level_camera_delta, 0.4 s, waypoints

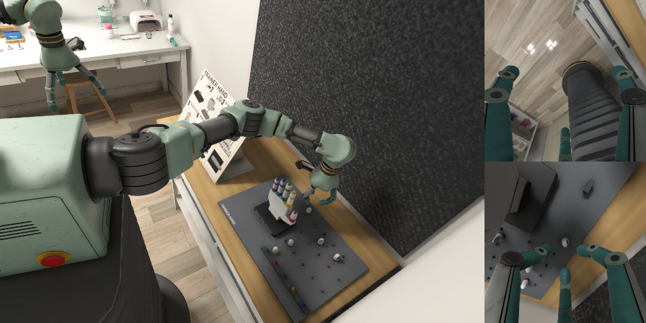R 329 718 547, -1 100 0, 86 0 52, 42, tips 0 -29 147, 25 14 146, -25 14 147. L -469 483 708, 0 100 0, 96 0 27, 142, tips 0 82 147, 71 -41 147, -71 -41 147. Base. Camera 820, 8 71 70, 99 -11 0

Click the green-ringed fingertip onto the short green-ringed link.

R503542500500510499501i500500500m500501499 L500500500500500500500 B500500500
